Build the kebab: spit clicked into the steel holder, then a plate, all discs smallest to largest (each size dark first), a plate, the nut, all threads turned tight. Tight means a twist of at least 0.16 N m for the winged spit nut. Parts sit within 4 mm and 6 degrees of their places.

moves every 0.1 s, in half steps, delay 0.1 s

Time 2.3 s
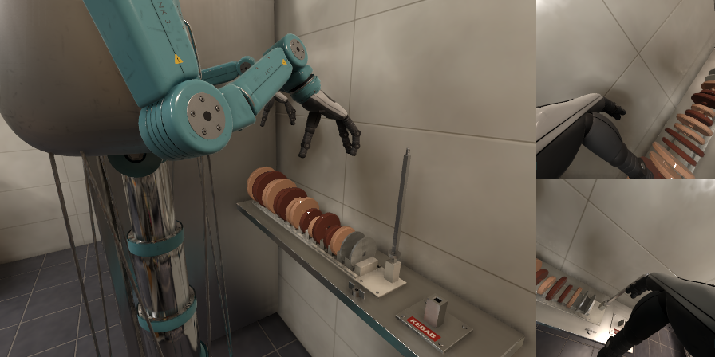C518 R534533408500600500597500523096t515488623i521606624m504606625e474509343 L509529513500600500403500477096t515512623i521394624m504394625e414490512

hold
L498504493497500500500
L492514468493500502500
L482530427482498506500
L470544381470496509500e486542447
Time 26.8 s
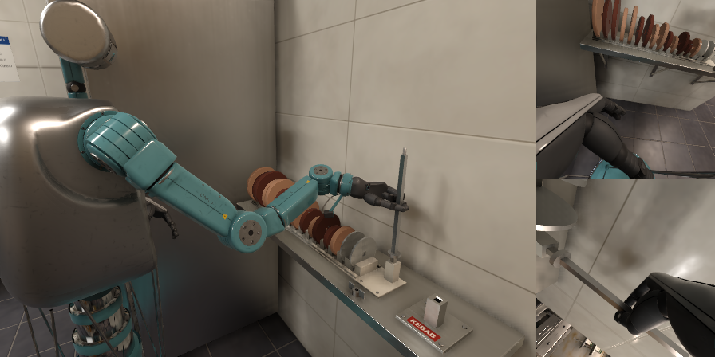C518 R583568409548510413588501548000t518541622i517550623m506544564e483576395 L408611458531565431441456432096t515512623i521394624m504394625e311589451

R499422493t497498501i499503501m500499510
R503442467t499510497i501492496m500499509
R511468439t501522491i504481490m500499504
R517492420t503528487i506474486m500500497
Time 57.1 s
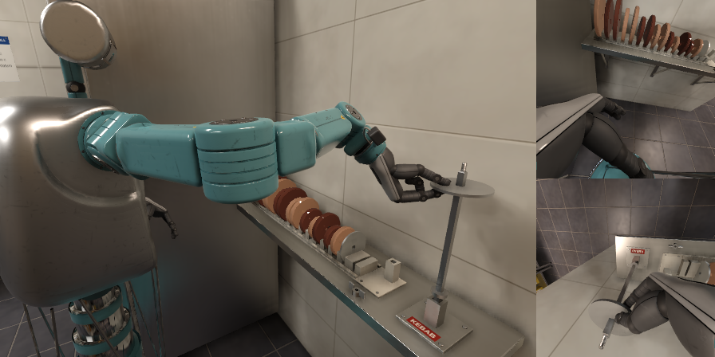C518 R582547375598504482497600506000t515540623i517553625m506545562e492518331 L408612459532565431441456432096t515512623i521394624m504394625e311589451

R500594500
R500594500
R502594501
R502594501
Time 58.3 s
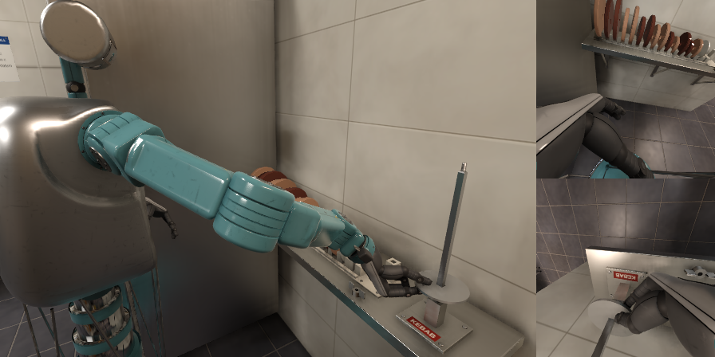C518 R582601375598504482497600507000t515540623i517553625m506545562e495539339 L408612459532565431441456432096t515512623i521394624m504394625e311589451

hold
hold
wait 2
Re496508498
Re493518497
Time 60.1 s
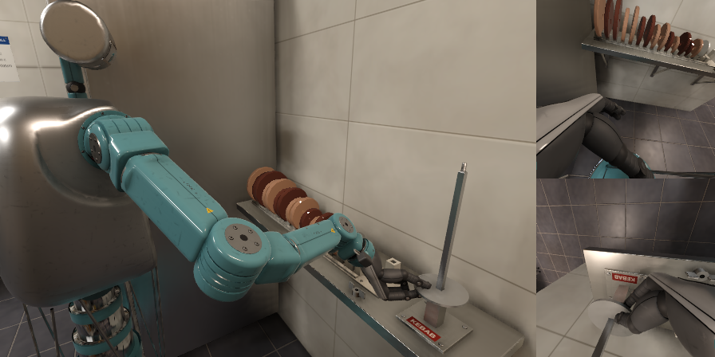C518 R582603375598504482497600507000t515540624i517553625m506545562e486558339 L408612459532565431441456432096t515512623i521394624m504394625e311589451

Rt505526488i505473486
Rt502512496i502487495
Rt500499500i500501500
Rt500499500
Rt500499500i500502500
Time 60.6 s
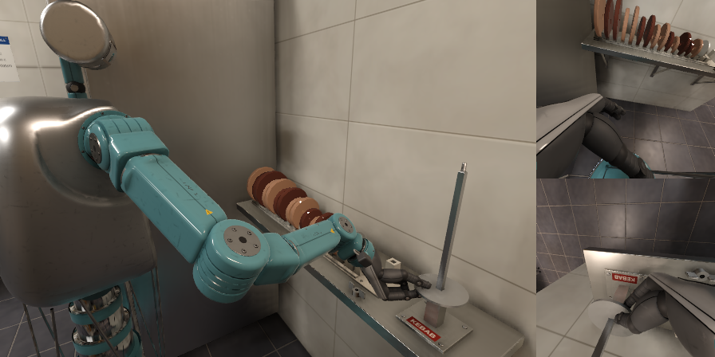C518 R582603375598504482497600506000t515538624i516553625m506545562e486559339 L408612459532565431441456432096t515512623i521394624m504394625e311589451

Rt501499500i500502500
Rt500497500i499504500
Rt500491500i499510500m500499505
Rt500491500m500499504
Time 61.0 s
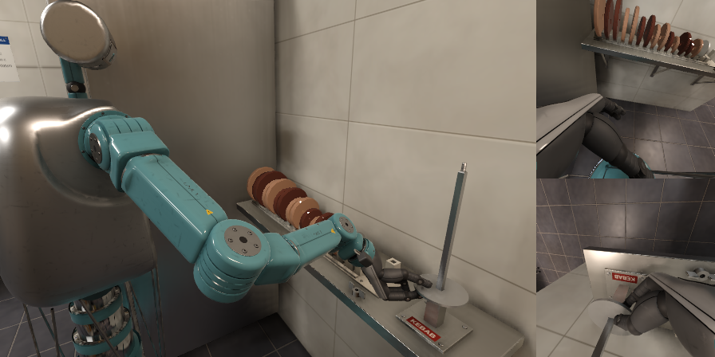C518 R582603375598504482497600507000t515536624i516556625m506545562e486559340 L408612459532565431441456432096t515512623i521394624m504394625e311589451

Rt500494500m500499508
Rt500498500m500500504
Rm500500503
Rm500500502
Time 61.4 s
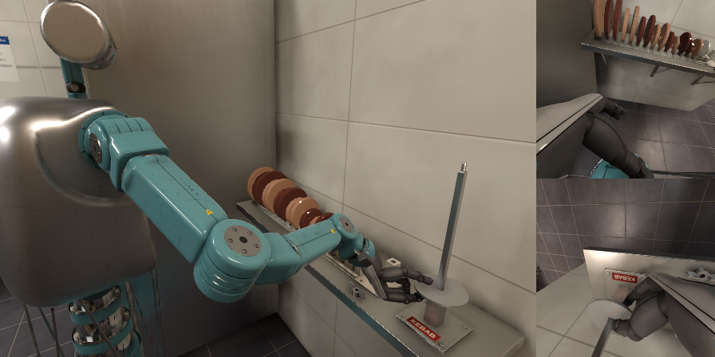C518 R582603375598504482497600507011t515528624i516565625m506543570e486559340 L408612459532565431441456432096t515512623i521394624m504394625e311589451

Rm500500502
R498500499m500500502
R488500502m500500502
R473500506m500500502
R464498508m500500502
R459496509
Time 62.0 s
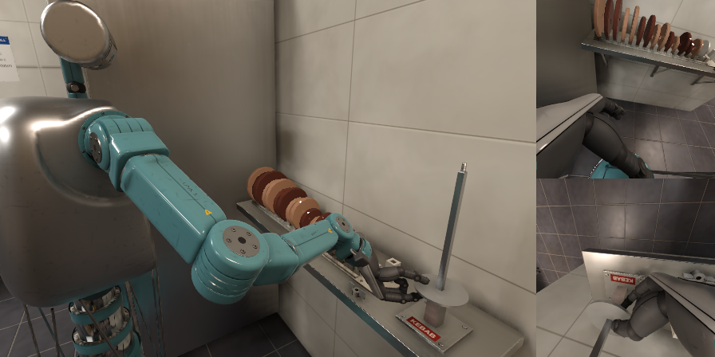C518 R580603376598504482497600507011t515528624i516565625m506543573e485558338 L408612459532565431441456432096t515512623i521394624m504394625e311589451

R456482511
R452466514502500501500
R457452525511498505500
R464450539525494508500e496472479
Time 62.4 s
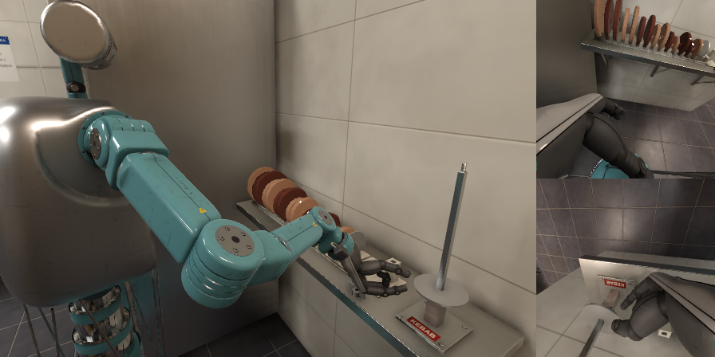C518 R570599378598505482497600507011t515528624i516565625m506543574e484555334 L408612459532565431441456432096t515512623i521394624m504394625e311589451

R470450548532492512500e493480480
R472454549536490513500
R476454551536490511500
R477454549536490511500
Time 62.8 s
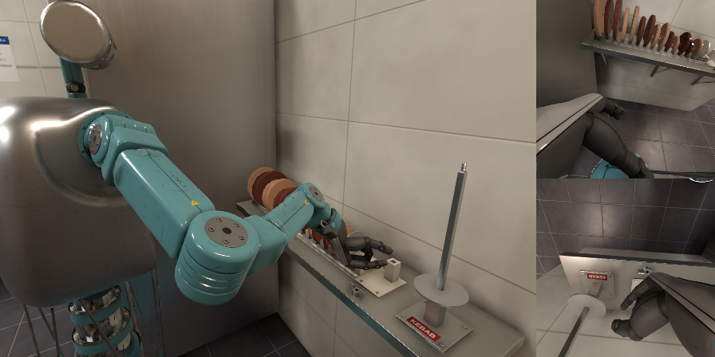C518 R563589388598515490488595527011t515528624i516565625m506543574e483551330 L408612459532565431441456432096t515512623i521394624m504394625e311589451

R475456548536490513500
R475460548534492512500
R476466551535492511500
R476472551536492511500
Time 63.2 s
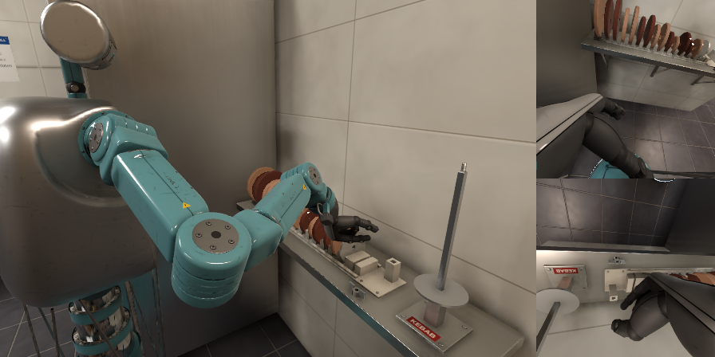C518 R558580399597525501477584550011t515528624i516565625m506543574e481551328 L408612459532565431441456432096t515512623i521394624m504394625e311589451

R472484549536492513500
R472492549536492513500
R473502552536492513500
R471514553536492513500e481542514
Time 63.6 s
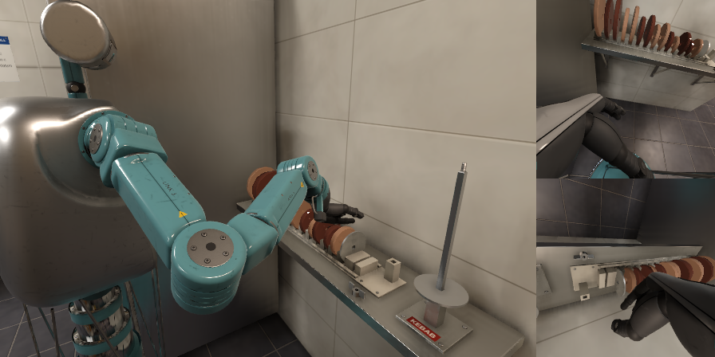C518 R552576410594532514467565568011t515528624i516565625m506543574e480555329 L408612459532565431441456432096t515512623i521394624m504394625e311589451

R471528553535494515500
R468540554537494516500
R468556554537496516500
R468572554534496517500
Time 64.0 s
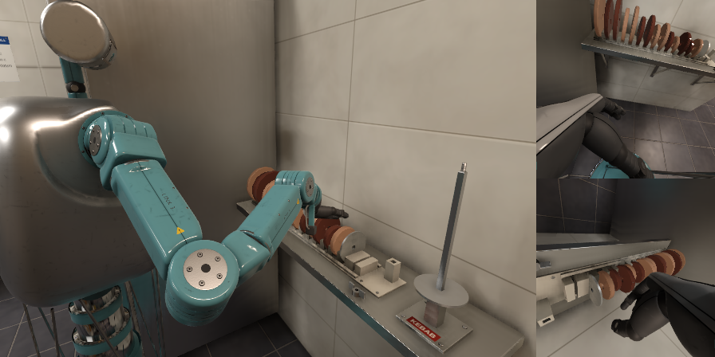C518 R545582422589537527458542581011t515528624i516565625m506543574e475564333 L408612459532565431441456432096t515512623i521394624m504394625e311589451

R467580556534496517500e462554527
R465582555534496517500e463550530
R475578552530498515500e481536529
R489570550528498512500e501520529
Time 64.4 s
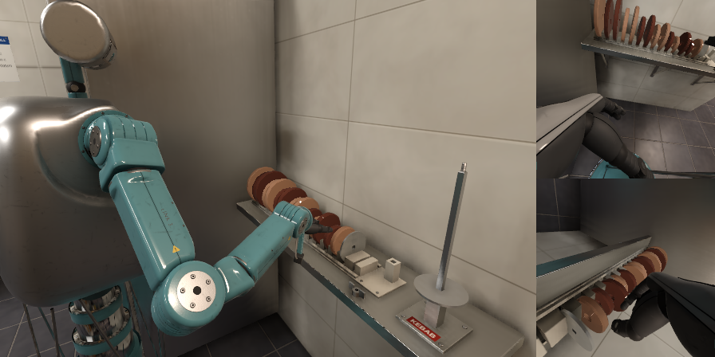C518 R538598434583539539453514587011t515528624i516565625m506543574e468576339 L408612459532565431441456432096t515512623i521394624m504394625e311589451

R498548534517498507500
R501520513
hold
hold
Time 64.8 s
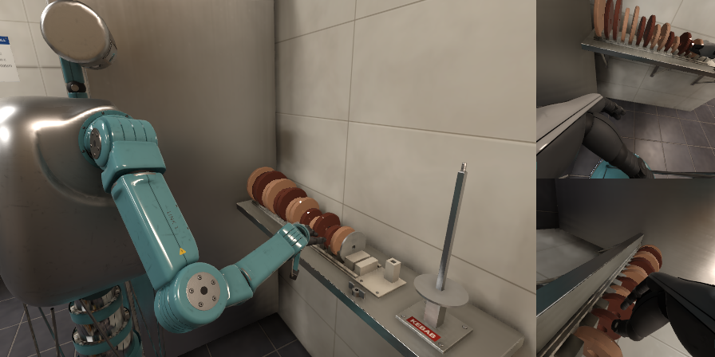C518 R537608441581538545452500587011t515528624i516565625m506543574e468579343 L408612459532565431441456432096t515512623i521394624m504394625e311589451

hold
R514506508
R528512516
R528512516
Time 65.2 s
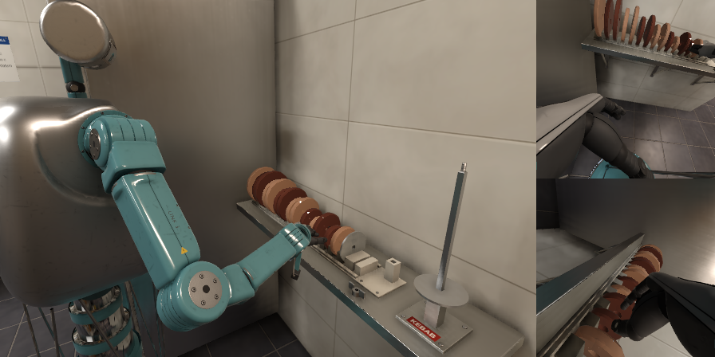C518 R539609442581538545451501587011t515528624i516565625m506543574e469579344 L408612459532565431441456432096t515512623i521394624m504394625e311589451

R519510511
R512508507
R510504507i499500500
R510504507
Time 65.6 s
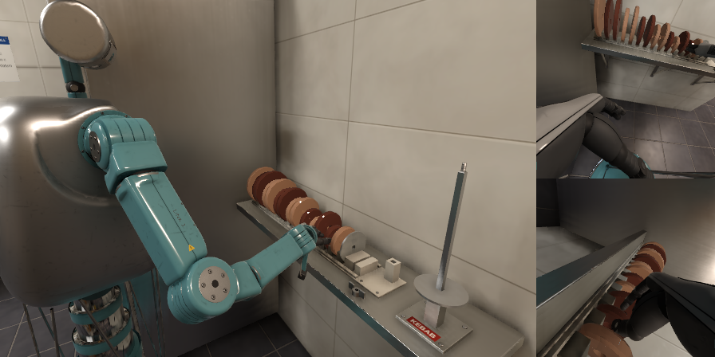C518 R542611445581539545451501587010t515529624i516564625m506543574e471580348 L408612459532565431441456432096t515512623i521394624m504394625e311589451

R510504507i499502500
hold
Rt500500501
Ri499504501
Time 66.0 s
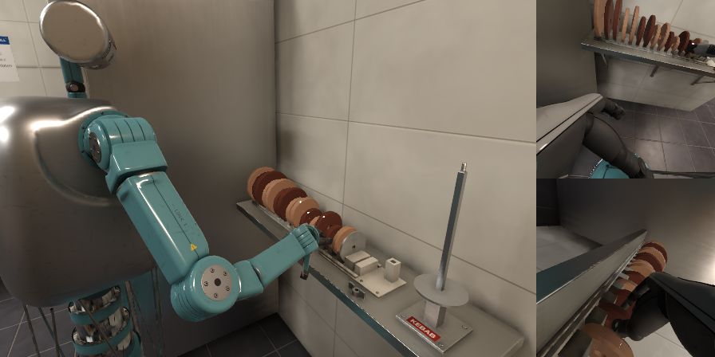C518 R544611445581538545451501587008t515529624i515562625m506543574e472580350 L408612459532565431441456432096t515512623i521394624m504394625e311589451

Rt500499501i499505501
Ri499505501
Rt500499500i499505501
hold
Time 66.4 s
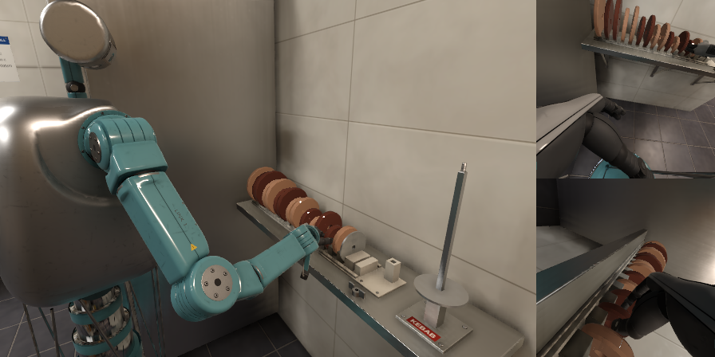C518 R544611445581539545451501587009t515529625i515563625m506543574e472580350 L408612459532565431441456432096t515512623i521394624m504394625e311589451

R501502503t500507500i500497501
Ri500495500
Rt500507500i501494500
Rt501507498i501492498
Rt502519493i503481493m500500498
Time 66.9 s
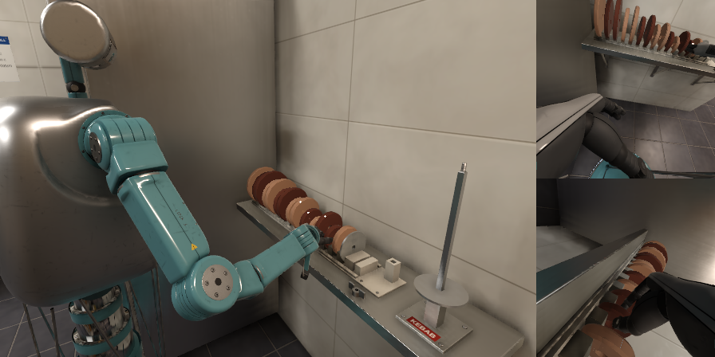C518 R544612446581539545451501587005t515532626i515562626m506543574e472580350 L408612459532565431441456432096t515512623i521394624m504394625e311589451

Rt504530486i506471486m500500497
Rt504533484i506468484m500500497
R500500500502500501500t504533485m500500497
Rm500500497
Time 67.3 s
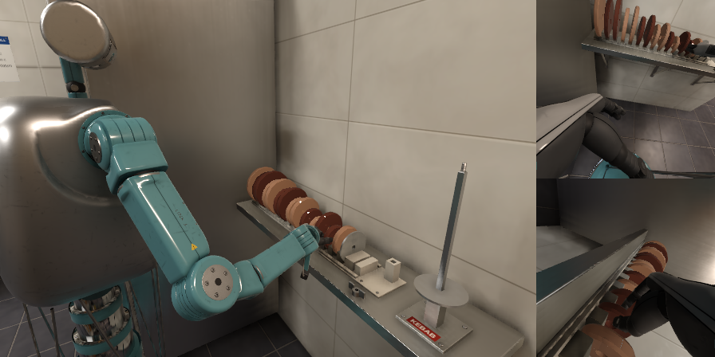C518 R544612446581539545451501587003t515534624i516560626m506543571e472580350 L408612459532565431441456432096t515512623i521394624m504394625e311589451

Ri506468484m500500497
R500486500m500500497
R500458500
R502426501m500500497
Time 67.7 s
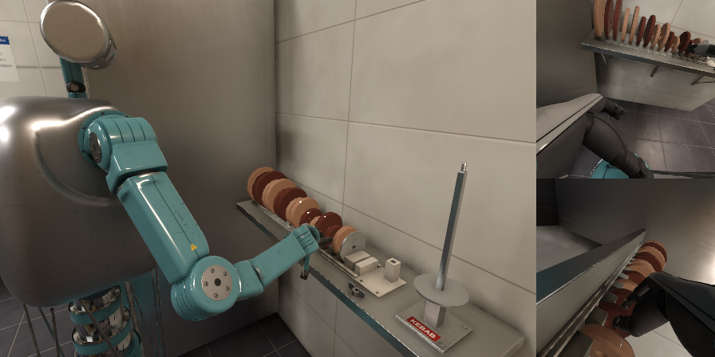C518 R544611446580539545451500587003t515534625i516560626m507544568e472580350 L408612459532565431441456432096t515512623i521394624m504394625e311589451

R500404500
R503394493496500498500e521472483
R507394483488500497500m500501498e524468484
R515398470481502494500e535454480
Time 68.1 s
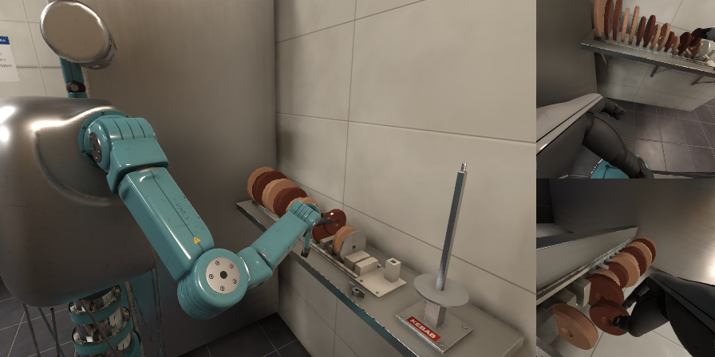C518 R544592445581539545451501587003t515534625i516560626m507544565e477574346 L408612459532565431441456432096t515512623i521394624m504394625e311589451

R523406456473502491500e542438473
R527412446468500488500e543424471
R529414443464500487500
R529416443464502487500
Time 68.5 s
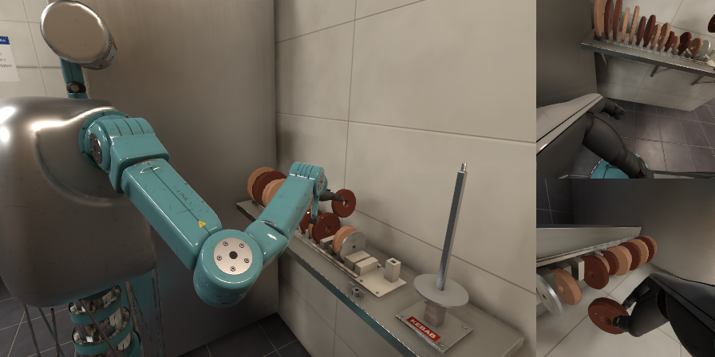C518 R549572436583541537453520586003t515534625i516560626m507545564e485561340 L408612459532565431441456432096t515512623i521394624m504394625e311589451

R529418443464502487500
R529416443464502487500
R529416443464502487500
R529416443464502487500
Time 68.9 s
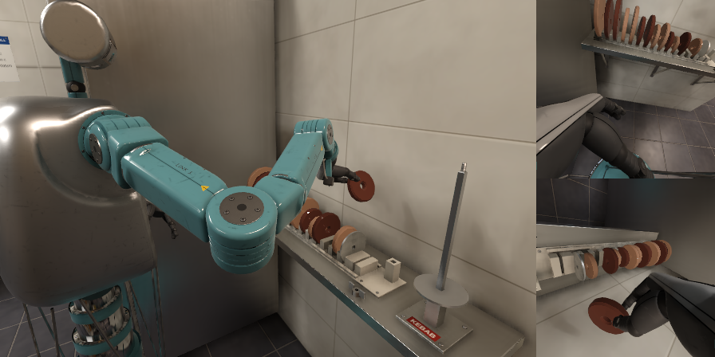C518 R555554423588541525457546577003t515534625i516560626m507545564e492542336 L408612459532565431441456432096t515512623i521394624m504394625e311589451

R529416443464502487500
R529418443464502489500
R529418443464502489500
R529416443464502487500
